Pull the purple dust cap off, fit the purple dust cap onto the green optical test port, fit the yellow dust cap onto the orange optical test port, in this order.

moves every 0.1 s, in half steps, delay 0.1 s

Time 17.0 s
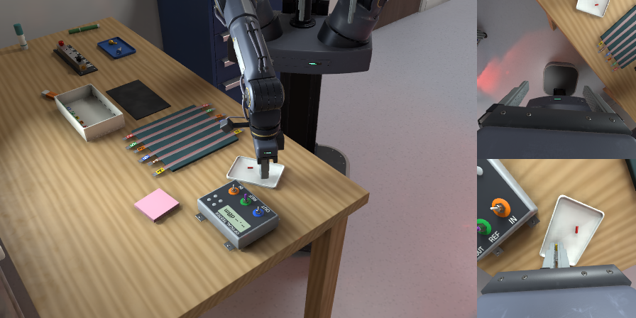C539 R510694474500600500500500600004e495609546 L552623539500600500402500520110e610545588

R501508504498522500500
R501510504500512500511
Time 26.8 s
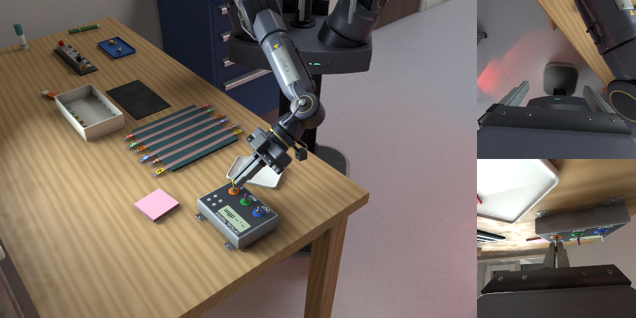C539 R492683455428557462547500412004e511619546 L552623539500600500402500520110e610545588

hold
hold
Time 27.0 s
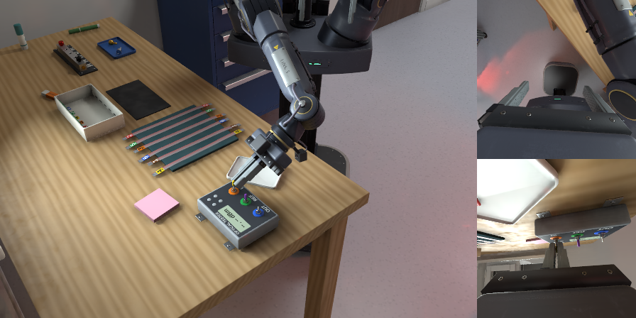C539 R492684455428557462547500412004e512619546 L552623539500600500402500520110e610545588

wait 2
R499504504
R499508504
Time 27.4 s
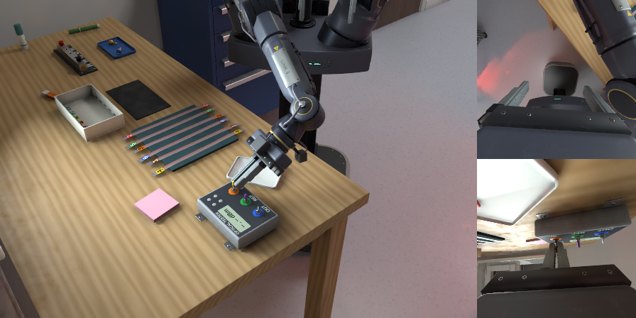C539 R492684455428557462547500412004e512619546 L552623539500600500402500520110e610545588

R499512504
R499512504
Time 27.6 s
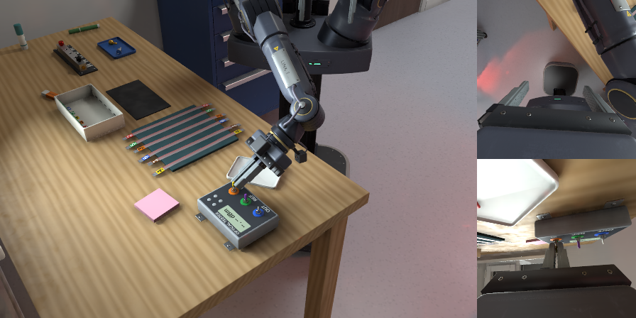C539 R492684455428557461547500412004e512620546 L552623539500600500402500520110e610545588

hold
hold
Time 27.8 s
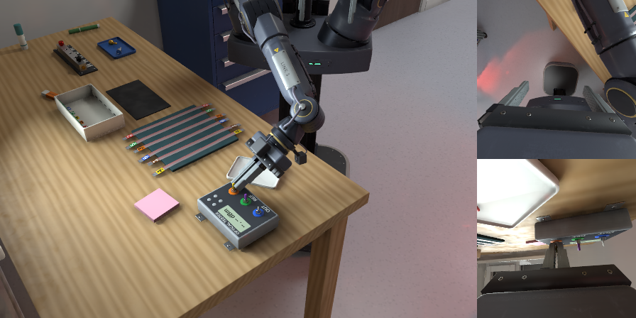C539 R492686455427557461547500412004e512621546 L552623539500600500402500520110e610545588

R501500504
R501498504
hold
